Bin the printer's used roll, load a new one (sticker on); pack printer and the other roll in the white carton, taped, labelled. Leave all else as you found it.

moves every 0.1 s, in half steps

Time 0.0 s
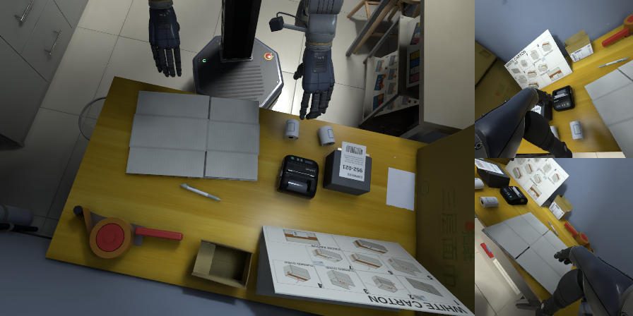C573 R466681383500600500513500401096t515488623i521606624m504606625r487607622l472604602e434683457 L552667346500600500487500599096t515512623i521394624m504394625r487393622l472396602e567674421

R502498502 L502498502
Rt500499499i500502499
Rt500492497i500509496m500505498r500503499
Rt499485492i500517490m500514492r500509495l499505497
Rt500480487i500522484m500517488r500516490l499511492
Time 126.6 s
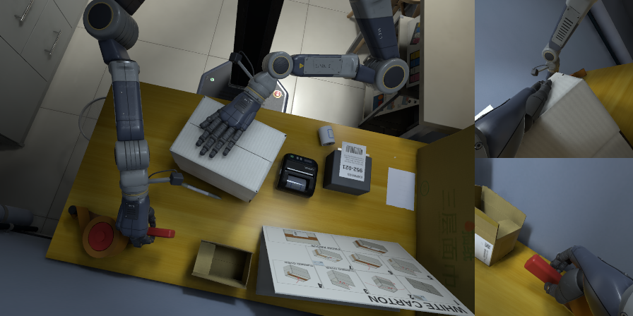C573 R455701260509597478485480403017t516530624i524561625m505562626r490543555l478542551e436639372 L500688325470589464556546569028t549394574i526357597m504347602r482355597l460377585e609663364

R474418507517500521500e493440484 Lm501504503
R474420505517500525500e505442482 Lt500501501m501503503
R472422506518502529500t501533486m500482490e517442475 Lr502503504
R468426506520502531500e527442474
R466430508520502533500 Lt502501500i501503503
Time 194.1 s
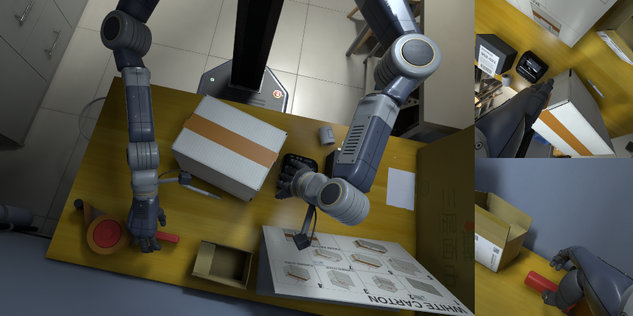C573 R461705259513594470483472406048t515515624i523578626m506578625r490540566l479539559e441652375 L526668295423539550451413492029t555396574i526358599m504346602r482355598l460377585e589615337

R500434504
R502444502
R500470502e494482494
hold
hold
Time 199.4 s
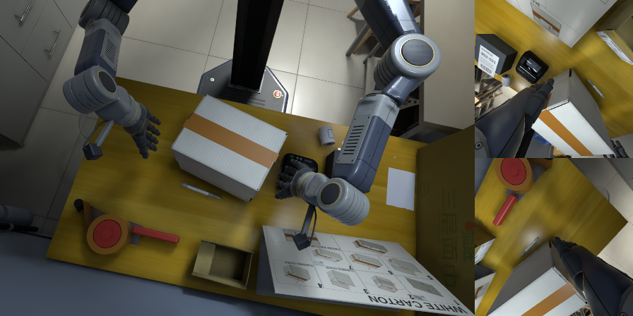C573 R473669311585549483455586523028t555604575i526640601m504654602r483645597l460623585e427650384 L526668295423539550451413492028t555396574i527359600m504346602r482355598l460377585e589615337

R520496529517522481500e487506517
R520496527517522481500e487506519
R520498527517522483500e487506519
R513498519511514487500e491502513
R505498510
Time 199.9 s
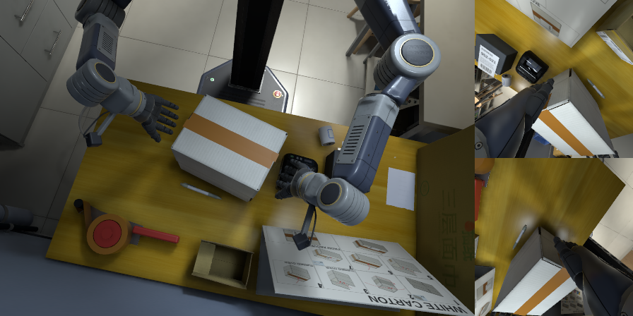C573 R477668317588539472475587543028t555604575i526640601m504654602r483645597l460623585e424652390 L526668295423539550451413492028t555396574i527359600m504346602r482355598l460377585e589615337

hold
hold
hold
hold
R504498500 L504498504
R510498495500498500500 L510498501500498500500 B499499497
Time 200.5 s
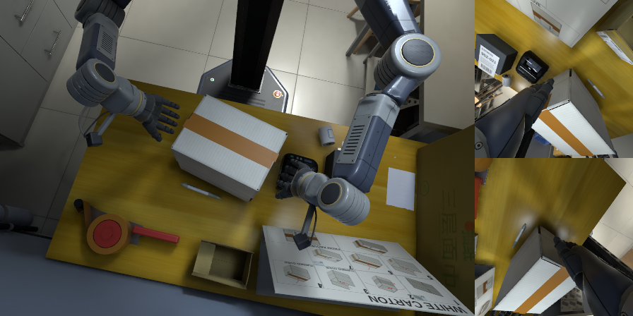C573 R478668317588538473475587543028t555604575i526640601m504654602r483645597l460623585e424652390 L526668295423539550451413492028t555396574i527359600m504346602r482355598l460377585e589615337

R518500491500496500500 L520500499500496500500 B498498492
R525500489500496500500 L530500498500494500500 B498497488
R531498484500494500500 L538498498500494500500 B497496485
R539498480500492500500 L544498496500494500500 B496495482
R543498480500492500500 L548498493500492500500 B496495480
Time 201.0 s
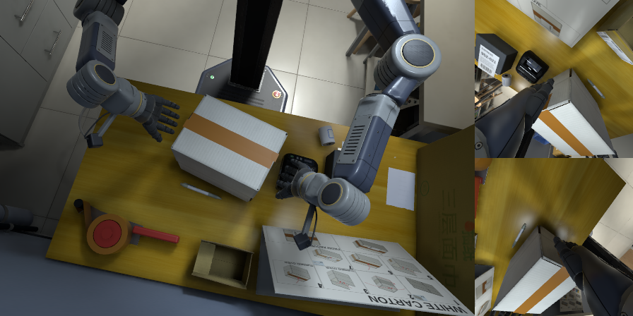C573 R478668317588539474475587543028t555604575i526640601m504654602r483645597l460623585e424650391 L526668295423539550451413491028t555396574i527359600m504346602r482355598l460377585e589616337

R543498480500494500500 L552498493498492500500 B496495480
R543500478500494500500 L552500493500492500500 B496495480
R541500480500492500500 L548500495500492500500 B496495481
R535498482498494500500 L540498496500494500500e520492505 B497496484
R529498486498496500500 L532498496500496500500 B497497487
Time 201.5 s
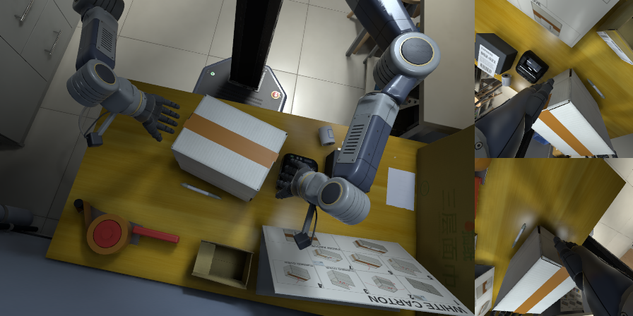C573 R478668317588538473476587543028t555604575i526640601m504654602r483645597l460623585e424647392 L526668295422539550451413491028t555396574i527359600m504346602r482355598l460377585e589615337

R521498489500496500500 L524498497 B498497490
R512498495 L516498501500498500500 B499498494
hold
R500500502 L500500502
hold
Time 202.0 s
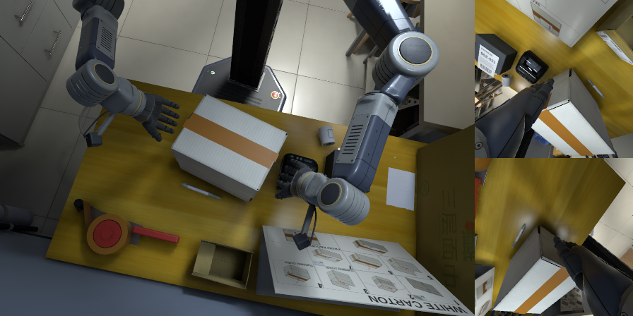C573 R478668317588538473476587543028t555604575i526640601m504654602r483645597l460623585e425646393 L526668295423539550451413491028t555396574i527359600m504346602r482355598l460377585e588615337

hold
hold
R510526503504502498500 L491526511504502498500
R522554505510504495500 L481554517510504495500
R528566502512504495500 L477564521512504493500
R526562501512504495500 L479558519512504493500
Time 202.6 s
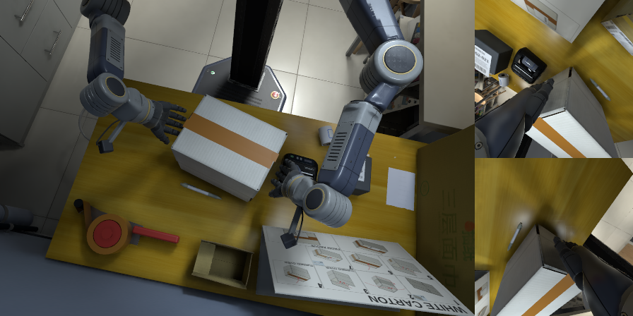C573 R482677317589538473479585549028t555604575i526640601m504654602r483645597l460623585e428650393 L523678297425538554448415487028t555396574i527359600m504346602r482355598l460377585e582621336

R524538501 L479534519
R522510497 L479510517
R522498493 L481498515
R520494493498500500500 L481494515498500500500i500498497
R510476501488498505500i500502497 L483476517490498505500i500499498r501500500e532480506
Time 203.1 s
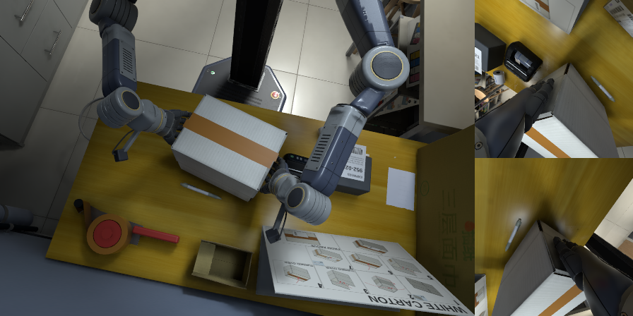C573 R487682316589538474480583552030t555604575i526644597m504654601r483646597l460623585e432651391 L518682301426538556446417486030t555396574i527356597m504345600r482354596l460377585e579623336

R501456510478496509500m500499501 L485456523481496513500e567470510
R497452516470494510500i500497503m500498502e469496520 L486452531473494518500i500500499m500502503r501502502e585472521
R495460520467492512500i501499500r500499501 L486460535469492518500e582480526
R495466522465492512500i500497503m500498503 L486468537469492520500i500500499m501503503r501502503e578486532
R495474522464492510500i500500499r499499501 L486474535469492520500i500501500m501501501r501502503
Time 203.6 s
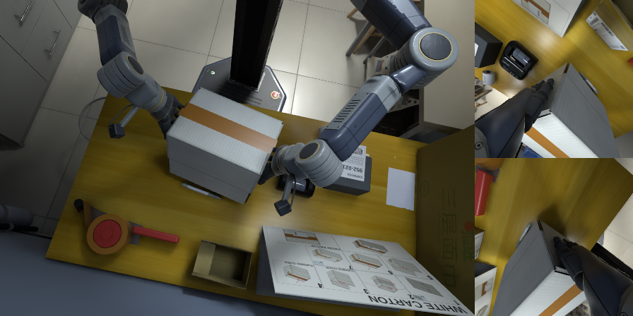C573 R485673320585542469466590528030t555604575i527644597m504654601r483646597l460623585e424651397 L515673307420543541456410506031t555396574i527356596m504345600r482354596l460377585e601616342

R495480522464492510500i500499498m500498503 L484478535467492520500i500500499r501503503
R495482522464492510500m500497503 L484482537467492518500i500501499m500503504
R493488524464492510500i500498500 L484486539467492518500i500500498m500504504
R493494526462492510500i500497501r500498501 L484492539467494518500i500500498r500503504l500501501
R493500526462492508500i501499500 L484496539467494516500i500499496m500504504e536496528
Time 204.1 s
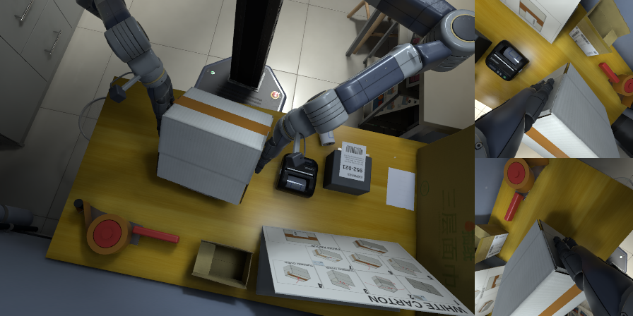C573 R481669325582542461453588496030t555604574i527644594m504655600r482646596l460623585e419658409 L513670314412542522466412533030t555396574i527356596m504346601r482354596l460377585e616614352

R493504524464492508500r500498502 L484502537467494516500e525490523
R493508526464492508500i500500501m500496504r500498502 L484508537465494516500i500498494e519492519
R494512528464492508500e506544572 L486512539465492516500i500500501m501504505e517506515
R493516526464492508500i500499502m500496505r500498503 L484514541469494516500i500499501l500499500
R493518524466490508500i500499502m500496505r500498503 L484518541469496514500m501504505r501503504e520604527
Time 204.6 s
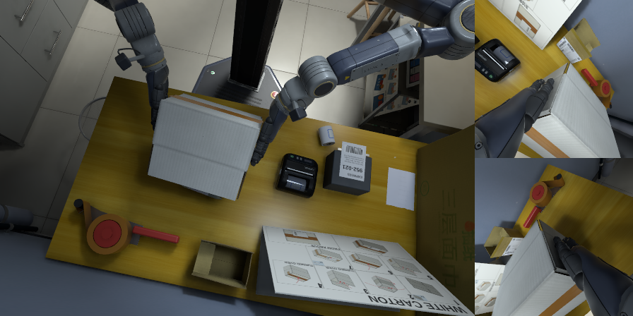C573 R478672331581536453446577465030t555604574i527644595m504654600r482645596l460623585e420669427 L510673322407536503472424558031t555396574i527354593m504346601r482354597l460377585e622614357

R493526526466490506500t500501500i500499502 L484524539467496514500i500503504m501505505e517650545
R493530526464492506500i500499503 L482526537467494514500t499500500r501504504
R494534528464492506500m499495505e562542599 L480532539465494512500t500500501m501506506r501506506
R494536528464490506500t501500500e553526595 L480536539465494512500t501500500
R497538522464492506500t499500500i499498503 L484536531467498512500t501500500r501503503e479630623
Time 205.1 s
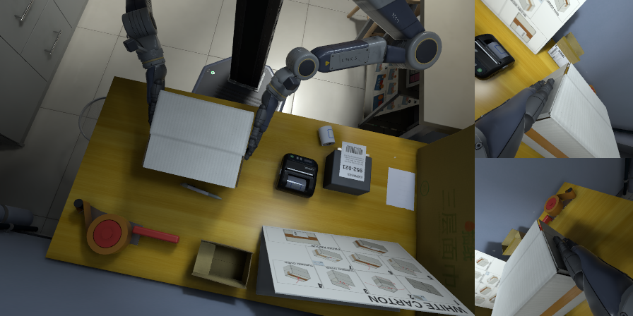C573 R474680337581528449444559442030t556604574i527644596m504654601r482645597l460623585e433680453 L507680330405528488473442577029t555396574i527356596m505347602r482356598l460377585e623654376

R505538516466494506500m500495505 L489538523467500512500m500505506e479600627
R511540511470496504500m500495506r500498503 L493540516470502510500e480566609
R511544511476498501500i500498503 L495542516476504507500m500505505e477548591
R510536507486498501500 L493534512484504507500r501503503e481530561
R506522506i500498502r500497503 L493520510e489512527
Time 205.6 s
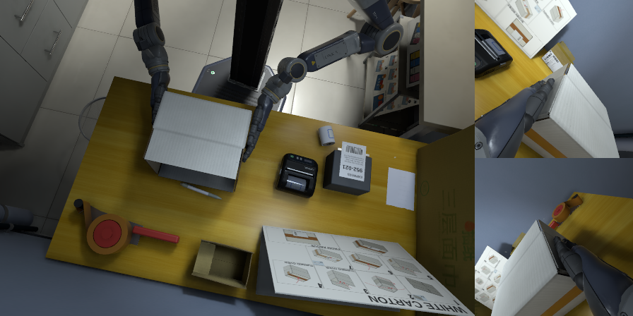C573 R473691340581518444442537428030t555604574i526644597m504654602r482645598l460623585e434679465 L507691333404518480474463589029t556396574i527356596m504347602r482355598l460377585e617672404

R490510507498496498500t502499500r501497503 L510508503e509492510
R472502510t500500501 L532500498502506502500m500505506e528476504
R472494504512496495500i501500500r500501499 L532498490512504499500m500503504r500501501e538458462
R484492493526498495500t499501500i501503497m500503497r500502497 L513496485526502497500m500498498r499498498e533450416
R495492486532500492500m500504495r500502497 L499494484534500494500m500496495r499497497e521450403
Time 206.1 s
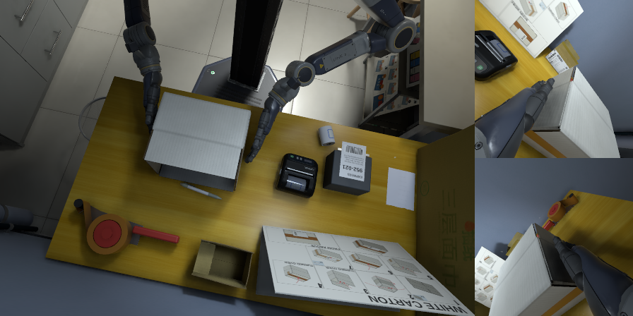C573 R468692341582520447444545430026t556604575i527640601m504649606r482643599l460623585e427675463 L511692332403520484476455586027t556396574i527357597m505351607r483358600l460377585e623664397

R497494484534502492500i500503496 L497494484534500492500m500496495e509450409
R495494486534500494500t501500500i500503496r500501499 L497494486534500492500e504450420
R495494488534500494500i500502497 L497492488534500492500e498452426
R495494486534500492500i500500499 L497492488534500492500e494454432
R497494486534500492500i500499501 L497494486534500492500e491456440
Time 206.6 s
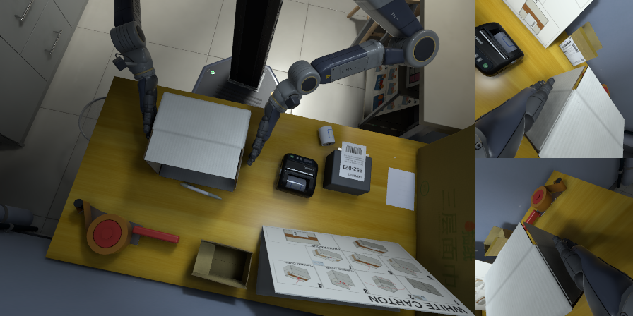C573 R468691337584530454447567447030t557604574i527644596m504653602r482645597l460623585e422674449 L511691328405530491472434570029t556396574i527357597m505347602r482355597l460377585e624651375

R497494486534500492500t499500500 L497496486534500492500e487460447
R495494484534500494500 L497496486534500494500e485458449
R495494484534500494500 L497494486534500494500e483452449
R497494486532500492500 L497494486534500492500
R497494486532500492500 L497494486534500492500
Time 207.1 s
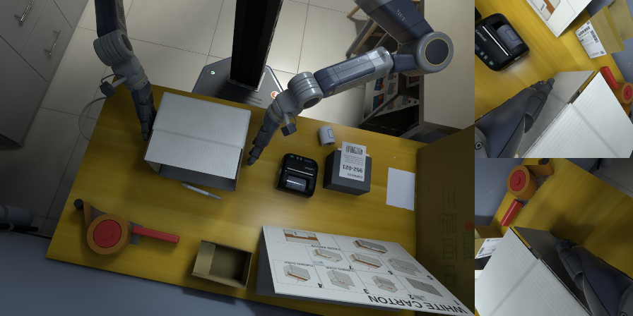C573 R466690332586538466453585475029t556604574i527643597m504653602r482645597l460623585e414664431 L510690323408538503467416542029t556396574i527357597m505347602r482355597l460377585e620639361

R495494486534500492500 L497494486534500494500
R495494484534498494500 L497494486534502494500
R497494484534498494500 L497494486534502492500
R497494484534500492500 L497494484534500492500e466486468
R495496486532500492500 L497496486534500492500e464486468
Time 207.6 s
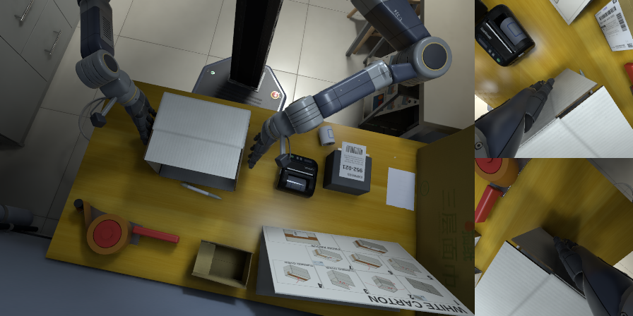C573 R466689328589541480459591504029t556604574i527643597m504653602r482645597l460623585e413654414 L509689319410541516461409513029t556396574i527357597m505347602r482355597l460377585e612634352

R495496486532500494500 L497496486534500492500
R497496486534500494500 L497496486534500494500
R497496486534500492500 L497496486534500494500
R497496486532500492500 L497496486532500494500
R497496490522500495500 L497496490522500495500
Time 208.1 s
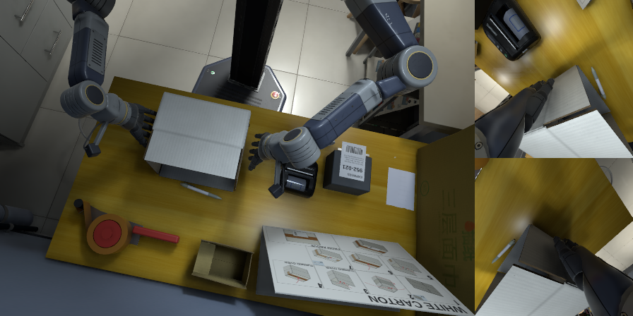C573 R465688324592539492465588533029t556604574i527643597m504653602r482645597l460623585e419646398 L508688315413539529455412484029t556396574i527357597m505347602r482355597l460377585e601634345

hold
hold
hold
hold
hold
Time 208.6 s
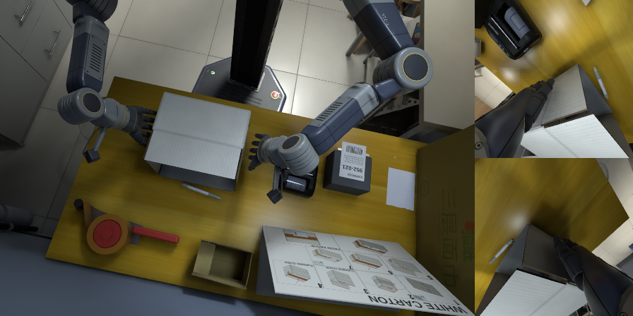C573 R464688324592538494466587536029t556604574i527643597m504653602r482645597l460623585e420645396 L508688315413539531454413481029t556396574i527357597m505347602r482355597l460377585e600634344

hold
R500500502 L500500502
hold
hold
R514502501 L488502505500502500500
R528504500500502502500 L476506507
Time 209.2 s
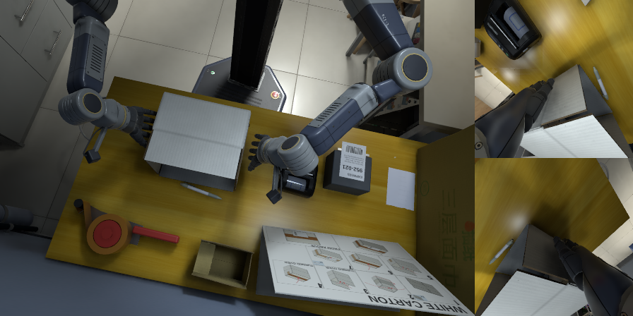C573 R465688324592539494466587536029t556604574i527643597m504653602r482645597l460623585e421645396 L507688315413539531454413481029t556396574i527357597m505347602r482355597l460377585e599634344

R532504500e508502496 L472506510500504500500
R530500502498504500500e502500500 L476500509498504500500
R520482505488502503500m500500501 L486480509488500503500
R510462507476500503500 L493462510476500507500e528478506
R509458510468500504500t499500500r500498502 L497458512470500510500m499501502
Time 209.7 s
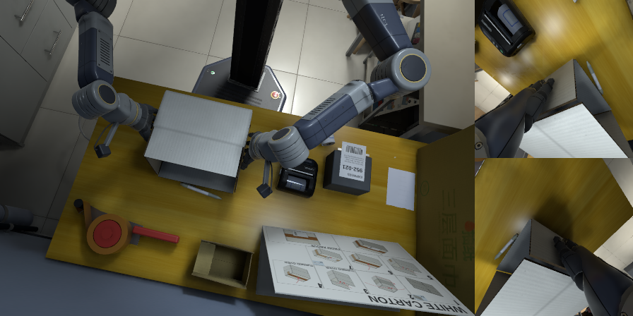C573 R471687324591541490464588532031t556604574i527644596m504655600r482646596l460624584e418646399 L503687316414541530454412487031t556396574i527355594m505345599r482354596l460377585e599631343

R509466510464500506500m501499501r500498503l500499501 L497464514467498512500i500503503r500502502
R507474510464500506500t499501500i500498502m501500500l500499502 L497472516465498512500i500503504m499502503r500502503
R507478512464500506500 L497476516465500512500m499504505
R509482514462498506500t499500501m500498502 L497480516465500512500r500503503e535492520
R509486514462498504500t500500501m500499501r500498502 L499486516465500512500i499504504r500501501e533492520
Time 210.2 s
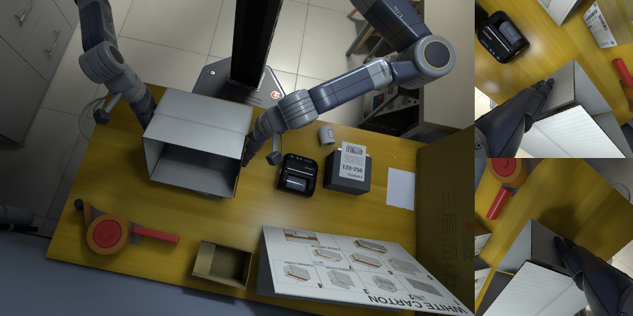C573 R471679326587543476456590499030t555604574i527644596m505655600r482646596l460624585e412651411 L504679319411542515461410520031t556396574i527355595m504345600r482354597l460377585e610628348

R509490514464500504500t501499501i500498503m500498502l501499501e491528549 L497488518467500512500r500501501
R509492514464500504500m500497503r500498502l501499501e495530550 L497492520467500512500i500504504r500503503
R509498514462498504500m500496504r500497504e503536554 L497496520465500512500i500504505m500504504
R509502514462498506500t501500499r500497504 L497500520465500514500
R509506516462498506500t500500499i500499501 L495504520465500514500i500504505m500504505e520562535
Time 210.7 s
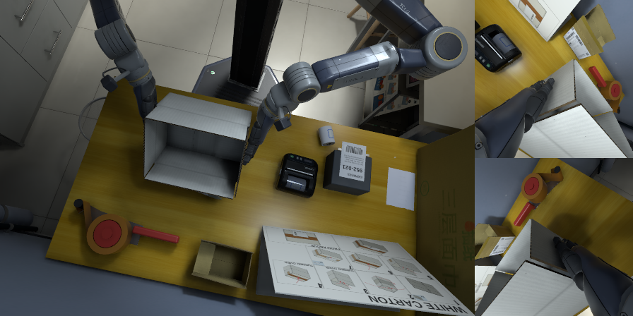C573 R471678329584539463450581469030t556604575i527644597m504653602r482645597l460622587e411659425 L504678322408538501467419549030t556396574i527356596m504346601r482355597l460377585e617629354

R511510515462498504500m500497503r500499501l500500499 L495508522467502512500m500504505r500502503e517592549
R511514513462498504500r500499501 L495514520467502512500i500504505r500503503e511604561
R511516513462498504500i500499501m500497504l500500498 L495516520465500514500m500504504r500502503e508598570
R511520513462498504500m500497503l501501498 L495520520465500514500
R511524513462498504500m500496504r500498501l500501497 L495522520465502512500i499505505
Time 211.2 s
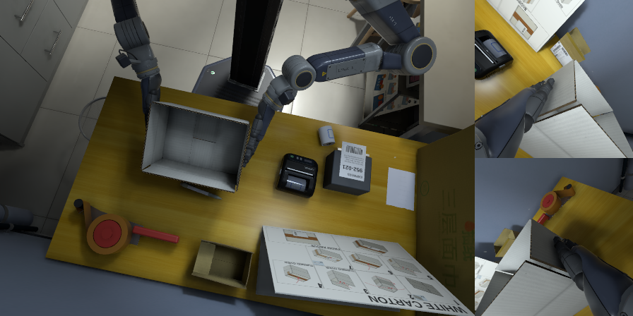C573 R472682332582530452445562444030t556604574i527643597m504653602r482645597l460622587e420672443 L505683325405530488472438573029t556396574i527356597m505346602r482355598l460377585e620653371

R511528513462496504500m500497503l500502496 L495526518465502512500m499504504r500501501
R511530511462496504500m500496504r500497502l500502495 L495530518465502512500
R511532513464498504500m500496505r501497503l500503494e515502545 L495532520466504510500i500504503
R511534515468498504500l500504493e494490534 L493532522468504510500i500503503m500503504
R511536515472496504500l500500501 L493534520472504510500
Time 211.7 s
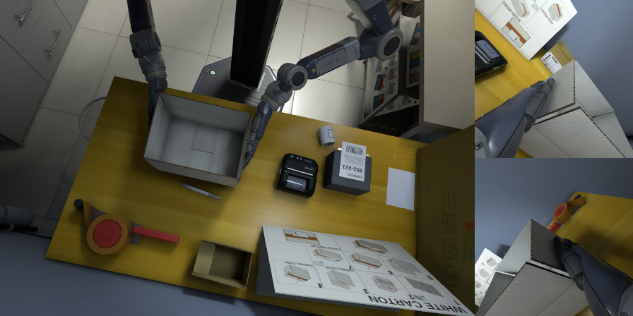C573 R473691335581518444442537428030t556604574i526644597m504654602r482645596l460625581e428676458 L506691328404518480474463589029t556396574i526357597m504347602r482356598l460377585e615673400

R511538513476496503500i500498502m501496504l500500502 L493534518478504507500i500504504e466532576
R509530510l500498504 L493526514488506505500i501504504e482512535
R504518506r501497504l500498503 L495516510m501503503r500501500e496502506
R488506507498496498500m501496505l500499501 L516508503i500504505r500501500e518488495
R470500510r500497504 L534502498e532478492
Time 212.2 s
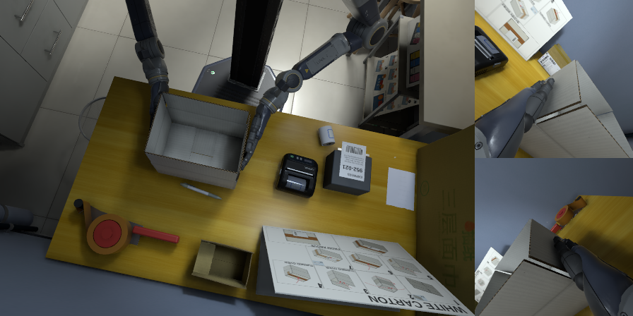C573 R471697337581513443442528424028t556604574i527642598m505652604r483643599l460624584e422672459 L507697330403513479476472593027t556396574i528359599m505348604r482357598l460377585e611676411

R474498507i500501500m500499502r499500500 L528498494i499500501m499501500r500499499e526482495
R490498505i500501499m499503497r499502498l500499501 Li500497497m499498498e510492495
Ri500501499m499503496r500503497 L502498502i500496496m499497497
Ri500502498
Ri500502497m500501498 L502500502i500499498
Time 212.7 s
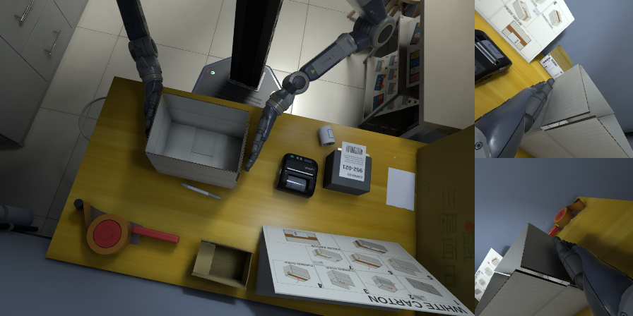C573 R468697338582513444443528423028t556604574i526641600m504652603r482644598l460623585e415666458 L510697329403513481478472593029t556396574i527357598m504347602r482356597l460377585e615674411

hold
hold
hold
hold
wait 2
R494490492512500497500 L506490494512500499500
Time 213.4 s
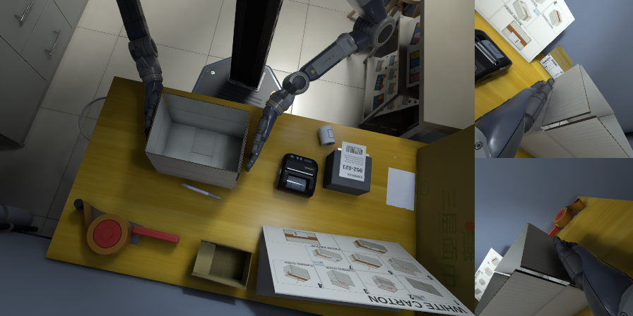C573 R468697338582513444443528423028t556604574i526641600m504653602r483645598l460623585e415666457 L510697329403513481478472593029t556396574i527357597m504346602r482356597l460377585e615674411

R487480485526500495500 L507482484526500497500
R487476481532500494500 L505478478532500492500e549418363
R485476481534500494500 L505476476532500492500e529414378
R481476483536500494500 L505474478534500492500e516408391
R483474483534500492500e473474451 L505472478536500492500e506400399
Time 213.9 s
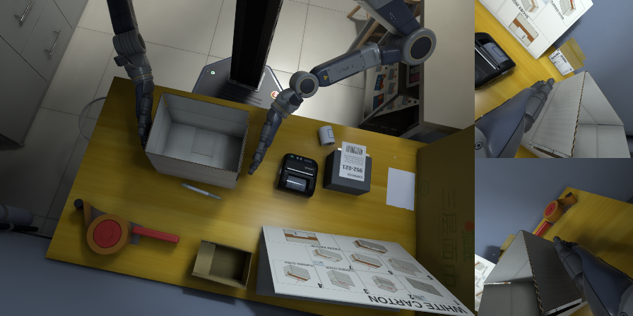C573 R464692333583524449445553435028t556604574i526641600m504653602r483645598l460623585e412664451 L512692323404523486475448582029t556396574i527357597m504346602r482356597l460377585e625652379

R483474481534500492500 L505474478536500492500e497392408
R483476481536500494500 L507476478534500492500e489384418
R483476479534500494500 L507476476534500492500e480378429
R485474479534500492500 L507476478536498494500e466364436
R485476483530500494500e486468463 L505478482532500494500e455366446
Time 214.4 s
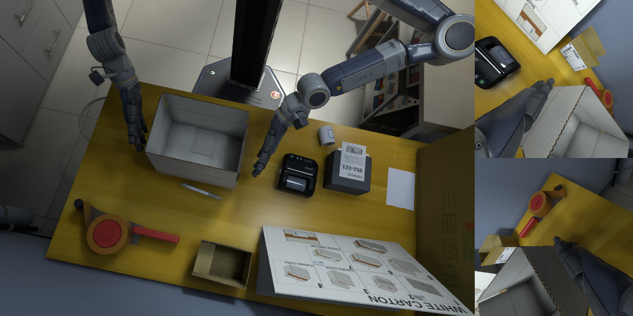C573 R459685327585534459449575457028t556604574i526641600m504653602r483645598l460623585e404652435 L514686317406533495471426560029t556396574i527357597m504346602r482356597l460377585e622619357

R487482487524500495500e491470454 L505482484526500495500
R489486489522500495500 L505484486522498495500e457410476
R487470487524500497500 L507470480522498495500e482456495
R483442485528500494500 L511442477528498494500
R481422483530500494500 L513422477534500494500
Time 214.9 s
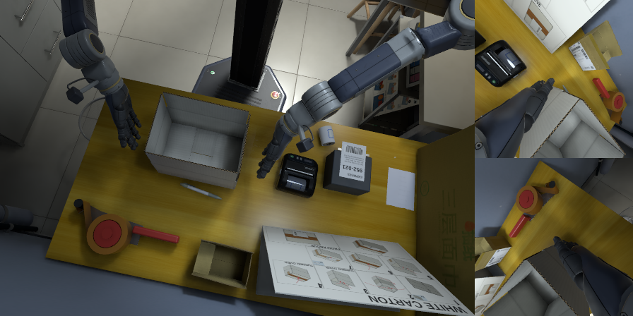C573 R455677323586538467453585477028t556604574i526641600m504653602r483645598l460623585e402641422 L516677311408539502465415540029t556396574i527357597m504346602r482356597l460377585e615600353

R479416483532498494500 L513414477534502494500e510518503
R479416481534498492500 L511414477534502494500e496514492
R477416481534500492500 L513416477534500494500e485512485
R477416481532500492500 L513416475534500494500e475510477
R479414481532500492500 L515418475536500494500e462508470
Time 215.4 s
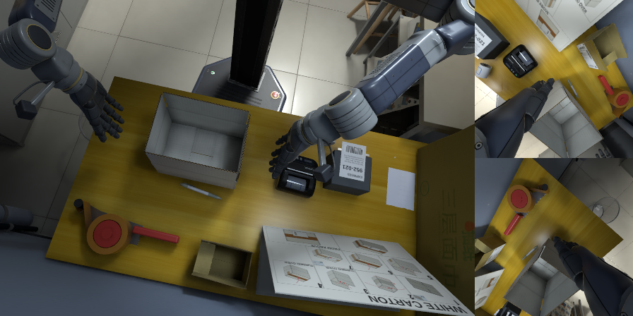C573 R449654318589541480459591505028t556604574i526641600m504653602r483645598l460623585e406621405 L519654304410541516460409512029t556396574i527357597m504346602r482356597l460377585e613601351

R483430487526500495500 L511434481528502496500e462504472
R494466496512498497500 L506466492514500499500e477504483
R498492502
R500500504500500500500
L500500504500500500500
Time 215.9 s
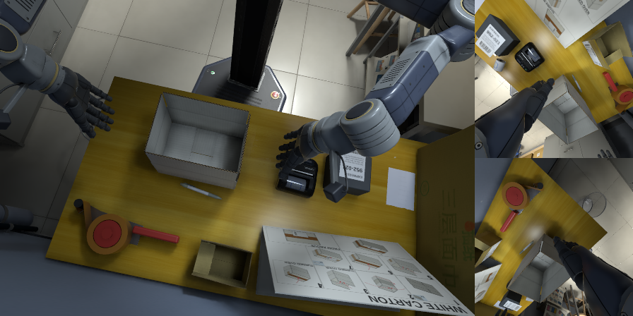C573 R447645316590541486461591516028t556604574i526641600m504653602r483645598l460623585e411614397 L521645302411540521459409500029t556396574i527357597m504346602r482356597l460377585e609601348

hold
hold
Lt502501501i500501502l500499499
Lt516516509i499508509m501506505r500506507l500500499
Lt522543527i498518517m502519515r502543523l502517514
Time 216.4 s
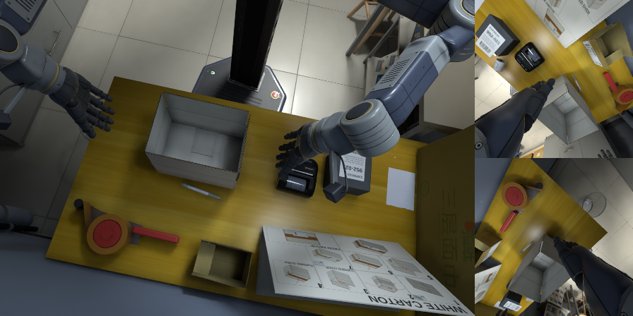C573 R447645316590541486461591516028t556604574i526641600m504653602r483645598l460623585e411614397 L521645302411540522459409500031t560399576i527358599m504348603r482357599l460376584e609602348

Lt505572542i497532523m502535520r505589508l510559517
Lt464590542i498525517m502533515r507593469l517580489
Lt440578525m501526509r506559449l515565462
Lt453544509i500508504m500515504r503519461l512527462
Lt473522498i500506503m500508502r501503487l506504482
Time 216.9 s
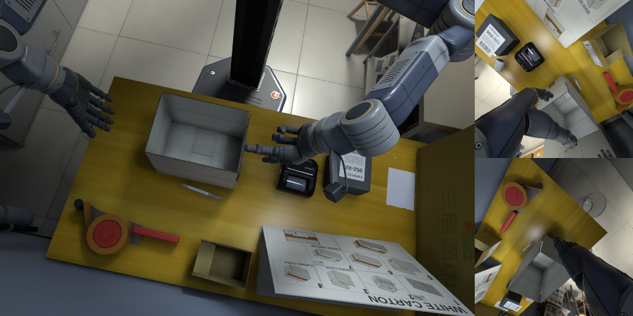C573 R447645316590541486461591516029t556604574i526641600m504653602r483645598l460623585e411614397 L521645302411540522459409500095t532498626i524389622m507388624r490458576l477461572e609602348

Lt491509498r500501494l502500494
Rt503499500i500501499 Lt495506498l501499496
Rt522482508i499498502m500498502r500499500 Ll500499497
Rt530450524i497493505m500494504r501498501l502500500
Rt513417538i496490506m500483506r503492505l505501499
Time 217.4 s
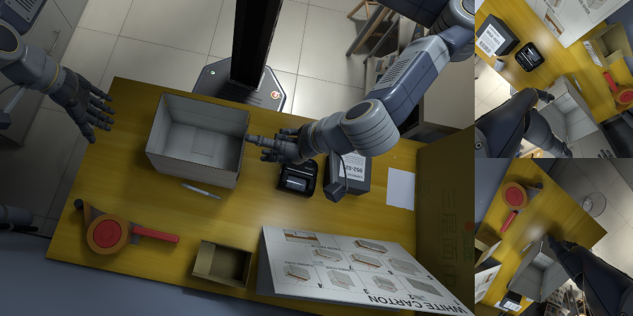C573 R447645316590541486461591516042t575588582i525639602m504651604r483644598l460623585e411614397 L521645302411540522459409500096t515512623i524395625m506393625r490460566l479461560e609602348

Rt471398534i496494503m500484504r504491505l507502499
Rt437406513i498495502m500485502r504490505l507502498
Rt441438496m500493500r502494502
Rt465469489
Rt486488492r500499500
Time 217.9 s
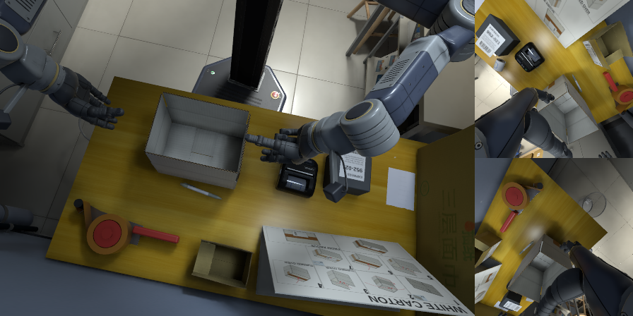C573 R447645316590541486461591516096t520467611i521630607m504631609r487631605l468625583e411614397 L521645302411540522459409500096t515513623i524395625m506393625r490460566l478461560e609602348

Rt499496495
Rt497501500i500499502m500498502r500497502l501499502 Lt500498501i500502501m500502500
R494500508494492500500t498505504i500495505m500494505r500494505l502496505 L506504506494510500500t500490502i500510501m500510500
R487502515486480503500 L515510511486522503500t500489501i500512500m500512500
R483504517480472503500t499502501i500498501m500499500l501497504 L517512515482528503500t500487501i500511500m500512500
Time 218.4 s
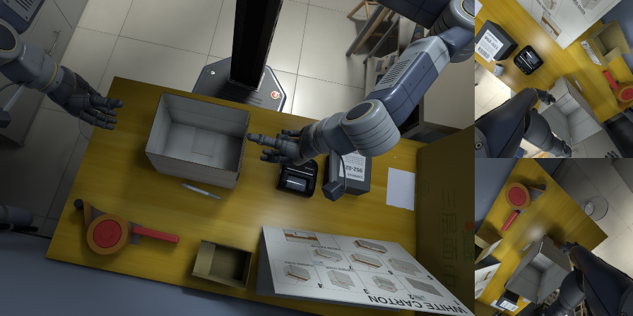C573 R446646317591541490460591509096t515467610i521626611m504626612r487626608l470622587e410615398 L522646303413541527460409508086t515504625i524405626m506402625r490460566l478461560e610603349

R483504517478470503500t500506503i500495502m500498500 L517510515480530503500t500489500i500509499m500512500
R483504517478470503500t500501501i500499501m500499501 L517512517480530503500t500489500i500505500m500512500
R483504517480470503500t500502501i500497502m500498501 L519512515480530505500t500496500i500505500m500505500
R485504517480470505500t500507504i499495503m500497502e493500510 L517512515480532505500t500496500i500504500m500504500e512512507
R485504517480472505500t500499500i500501500m500500501 L517512515480530503500t500499500i500502500m500501500e510506507
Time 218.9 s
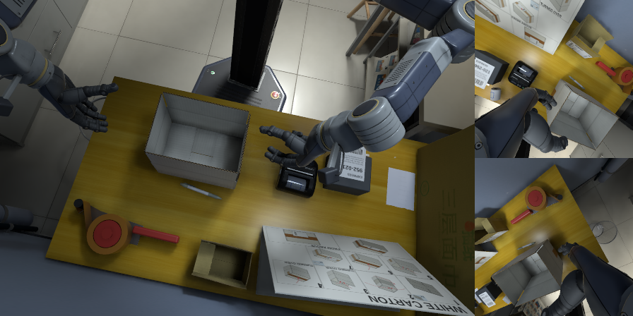C573 R441647322590543506459589481096t515470612i521623613m504624613r487625609l471621589e407617402 L527650306420544541468411533063t515492625i524414625m506415625r490460566l478461560e615607352

R485502519478472503500t500502502i500499501m500499501 L517512517480530503500t500501500m500501500
R483504519478470503500t500495498i500503498m500501500 L517512517480530503500t500499500i500502500m500501500
R483504517480470503500t500497498 L515512517480530503500t500492500i500505500m500504500r500500498l501500498
R485504517480472503500 L517512515482530503500t500501500i500501500m500501500r500500499l500500499
R485502517480472503500 L517512517482530503500t500499500r500500501
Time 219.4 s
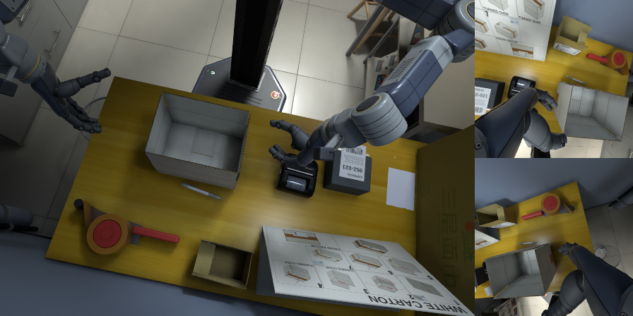C573 R436649327584549523466580451096t515470612i521623612m504624614r487625609l471621589e405619406 L532654311434551555486420558054t516488625i524419625m506418625r490460565l479461559e619611355

R485502519480470503500 L517512517480530505500r500500501
R485504519480470503500e495502510 L517510517480530505500e513514509
R487504519480470503500 L517510517480530503500e511510509
R485502517478472503500 L515512517480530503500e513512511
R485502517478472503500e496508504 L515512517480530503500e511514511
